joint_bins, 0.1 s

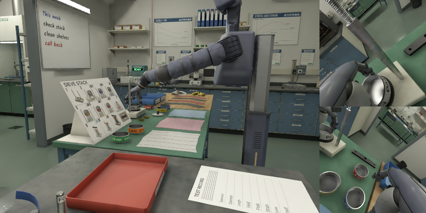R joints 61 81 -70 124 -127 60 -128, 479 -338 984, 0 0 -100, 100 -1 0, 96, tips 15 -11 123, 24 104 125, 6 104 125, -10 40 66, -21 39 59. L joints 68 2 -82 63 33 -70 68, 650 -62 898, 0 -1 -100, -100 1 0, 70, tips 15 -5 124, 24 -89 125, 6 -92 125, -10 -43 56, -22 -42 51. Torso joints 738. Base. Camera 117 1311 1150, 25 -95 -18, -97 -25 1

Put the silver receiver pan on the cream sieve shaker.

128 128 128 128 128 128 128 255 128 128 128 128 128 128 128 128 128 128 128 128 128 128 128 128 128 128 128 128 128 128 148 128 128 128 128 128 128 128 128 128 128 128 128 128 128 128 128 128 128 128
